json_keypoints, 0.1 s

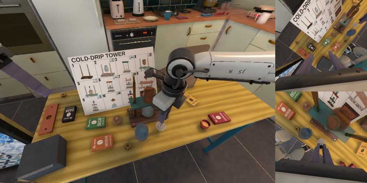R 402 -59 114, 0 0 -100, 80 -59 0, 13. L 344 338 294, 19 -8 -98, -36 -93 0, 67. Base. Head 8 46. Camera 150 11 523, 69 10 -72, 14 -99 0
{"right": {"points": [402.7, -59.5, 234.1, 389.1, -49.7, 114.2, 415.5, -69.1, 114.1]}, "left": {"points": [320.7, 347.4, 411.8, 328.4, 297.8, 294.5, 359.6, 378.5, 294.3]}, "base": [0.0, 0.0, 0.000], "head": [0.139, 0.803]}

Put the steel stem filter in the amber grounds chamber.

{"right": {"points": [404.0, -52.0, 284.1, 391.2, -43.2, 164.2, 415.4, -61.1, 164.1]}, "left": {"points": [320.7, 347.2, 411.4, 328.4, 297.6, 294.1, 359.6, 378.4, 293.9]}, "head": [0.137, 0.803]}
